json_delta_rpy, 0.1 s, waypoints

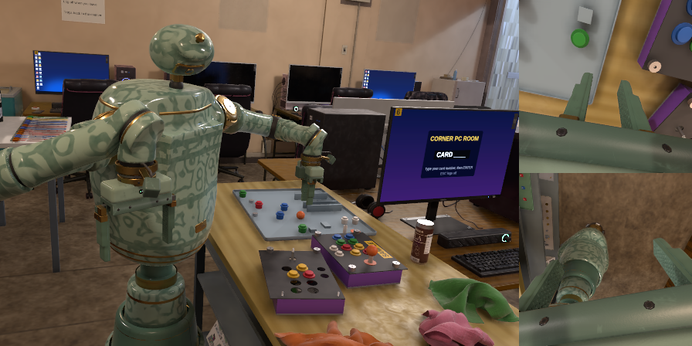R 274 -436 1111, 0 1 -100, -40 -92 -1, 110. L 352 341 986, 0 -1 -100, 67 -75 1, 32. Base. Camera 742 -1028 1463, -37 89 -27, 91 40 7

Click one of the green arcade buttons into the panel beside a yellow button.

{"right": {"position": {"x": 0.0, "y": -0.2, "z": 0.5}}, "left": {"position": {"x": -20.1, "y": 45.8, "z": -10.0}, "rotation": {"roll": 0.6, "pitch": 0.0, "yaw": 2.3}}, "base": {"forward": 0.4, "left": -0.1, "turn_left": 0.0}}
